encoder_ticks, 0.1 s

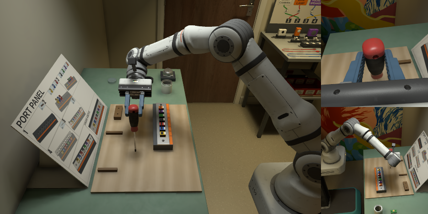R joints 40 46 75 50 105 -135, 570 -211 183, 5 92 -40, 100 -6 0, 33. Torso joints 461. Base. Camera 529 409 674, -6 -80 -60, -100 5 3
2500,2571,2906,2613,3244,518,33,461,0,0,2048

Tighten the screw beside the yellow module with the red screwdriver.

2498,2569,2909,2605,3235,520,27,461,0,0,2048
